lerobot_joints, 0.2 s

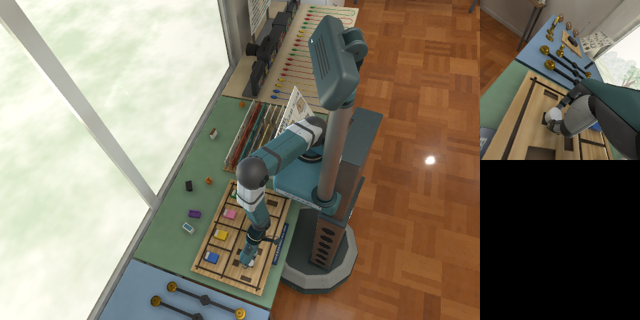R joints -77 63 123 -43 -1, 139 424 836, 1 -1 -100, 20 98 0, 13, tips 16 27 124, 16 65 125, 6 45 63. Torso joints 797. Base. Camera -177 719 2203, 37 -44 -82, -86 -49 -12
{"j1.pos": -77.5, "j2.pos": 62.9, "j3.pos": 123.1, "j4.pos": -42.8, "j5.pos": -1.1, "grip.pos": 14, "thumb_x.pos": 16.1, "thumb_y.pos": 26.6, "thumb_z.pos": 124.0, "index_x.pos": 15.6, "index_y.pos": 65.2, "index_z.pos": 125.1, "middle_x.pos": 6.5, "middle_y.pos": 44.7, "middle_z.pos": 63.1, "t1.pos": 797.0, "forward.pos": 0.0, "left.pos": 0.0, "turn_left.pos": 0.0}

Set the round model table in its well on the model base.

{"j1.pos": -77.4, "j2.pos": 62.2, "j3.pos": 121.1, "j4.pos": -36.1, "j5.pos": -1.2, "grip.pos": 0, "thumb_x.pos": 18.2, "thumb_y.pos": 44.6, "thumb_z.pos": 119.0, "index_x.pos": 18.3, "index_y.pos": 48.1, "index_z.pos": 119.9, "middle_x.pos": 6.5, "middle_y.pos": 44.8, "middle_z.pos": 63.0, "t1.pos": 797.0, "forward.pos": 0.0, "left.pos": 0.0, "turn_left.pos": 0.0}
